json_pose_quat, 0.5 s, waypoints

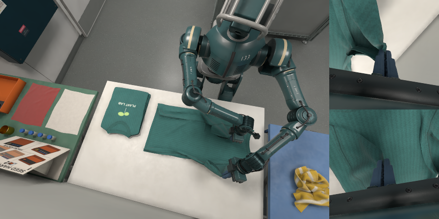R 435 145 905, 16 1 -99, 99 3 16, 3. L 659 121 941, 42 -33 -84, 91 18 38, 3. Base. Camera 699 -145 1886, -33 -15 -93, -26 96 -6
{"right": {"position": [0.435, 0.145, 0.905], "rotation": [0.052, 0.693, 0.716, 0.059], "gripper": 0.003}, "left": {"position": [0.659, 0.121, 0.941], "rotation": [0.279, 0.640, 0.716, 0.017], "gripper": 0.003}, "base": [0.000, 0.000, 0.000]}

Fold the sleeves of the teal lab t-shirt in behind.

{"right": {"position": [0.452, 0.146, 0.870], "rotation": [0.058, 0.693, 0.716, 0.066], "gripper": 0.001}, "left": {"position": [0.660, 0.121, 0.941], "rotation": [0.279, 0.640, 0.716, 0.018], "gripper": 0.000}}
